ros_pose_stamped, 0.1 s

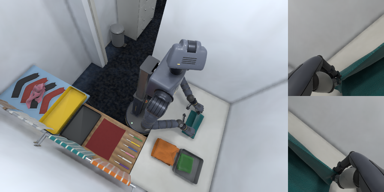R 489 -61 849, 37 5 -93, 92 11 37, 0, tips 16 43 124, 22 52 126, 6 51 125, -12 47 122, -27 49 109. L 483 162 854, 38 -2 -93, -93 4 -38, 0, tips 15 -44 124, 23 -53 126, 5 -42 123, -13 -47 122, -28 -49 109. Base. Camera 48 -497 2085, -10 38 -92, 85 51 12
right_pose: {position: {x: 0.4889, y: -0.0610, z: 0.8490}, orientation: {x: 0.652, y: 0.734, z: 0.143, w: 0.125}}
right_gripper: {position: 0.0000}
right_thumb: {thumb_x: 0.0155, thumb_y: 0.0430, thumb_z: 0.1242}
right_index: {index_x: 0.0222, index_y: 0.0517, index_z: 0.1261}
right_middle: {middle_x: 0.0065, middle_y: 0.0506, middle_z: 0.1253}
right_ring: {ring_x: -0.0125, ring_y: 0.0473, ring_z: 0.1218}
right_little: {little_x: -0.0274, little_y: 0.0491, little_z: 0.1094}
left_pose: {position: {x: 0.4834, y: 0.1619, z: 0.8542}, orientation: {x: -0.678, y: 0.710, z: -0.139, w: 0.132}}
left_gripper: {position: 0.0000}
left_thumb: {thumb_x: 0.0147, thumb_y: -0.0437, thumb_z: 0.1237}
left_index: {index_x: 0.0227, index_y: -0.0529, index_z: 0.1265}
left_middle: {middle_x: 0.0046, middle_y: -0.0424, middle_z: 0.1225}
left_ring: {ring_x: -0.0126, ring_y: -0.0472, ring_z: 0.1216}
left_little: {little_x: -0.0279, little_y: -0.0492, little_z: 0.1091}
base: {forward: 0.0000, left: 0.0000, turn_left: 0.000}

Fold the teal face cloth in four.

right_pose: {position: {x: 0.4724, y: -0.0614, z: 0.8350}, orientation: {x: 0.656, y: 0.727, z: 0.150, w: 0.134}}
right_thumb: {thumb_x: 0.0218, thumb_y: 0.0867, thumb_z: 0.0952}
right_index: {index_x: 0.0176, index_y: 0.0227, index_z: 0.1110}
right_middle: {middle_x: 0.0048, middle_y: 0.0372, middle_z: 0.1176}
right_little: {little_x: -0.0275, little_y: 0.0490, little_z: 0.1094}
left_pose: {position: {x: 0.4668, y: 0.1629, z: 0.8383}, orientation: {x: -0.673, y: 0.710, z: -0.151, w: 0.141}}
left_thumb: {thumb_x: 0.0217, thumb_y: -0.0860, thumb_z: 0.0958}
left_index: {index_x: 0.0179, index_y: -0.0232, index_z: 0.1109}
left_middle: {middle_x: 0.0053, middle_y: -0.0350, middle_z: 0.1176}
left_ring: {ring_x: -0.0126, ring_y: -0.0471, ring_z: 0.1216}
left_little: {little_x: -0.0277, little_y: -0.0500, little_z: 0.1090}
